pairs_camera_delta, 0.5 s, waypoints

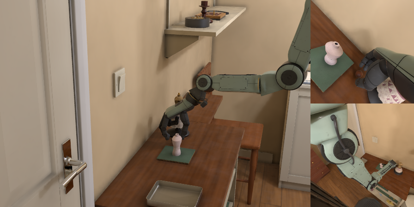R 84 137 1712, -1 95 32, -100 -3 5, 42, tips 19 26 149, 31 88 150, 8 86 150, -14 49 74. Camera 713, 1 -95 -32

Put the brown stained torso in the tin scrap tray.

position x=+7 y=-161 z=-19 rotation rx=-0.2 ry=+4.9 rz=+1.3 grip=+15 thumb thumb_x=+0 thumb_y=-8 thumb_z=+0 index index_x=+0 index_y=+6 index_z=+0 middle middle_x=+1 middle_y=+7 middle_z=+0 ring ring_x=+0 ring_y=-1 ring_z=+5
